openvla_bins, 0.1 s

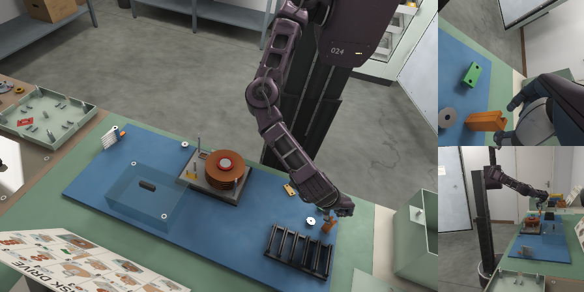R 326 203 795, 14 85 51, 84 -38 39, 18, tips 12 18 104, 13 61 106, 6 36 62, -9 34 55, -18 33 50. Base. Camera 799, 5 -67 -74

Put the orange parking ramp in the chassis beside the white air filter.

128 131 131 128 128 128 57 128 128 128 128 128 128 128 128 128 128 128 128 128 128 128 128 128 128
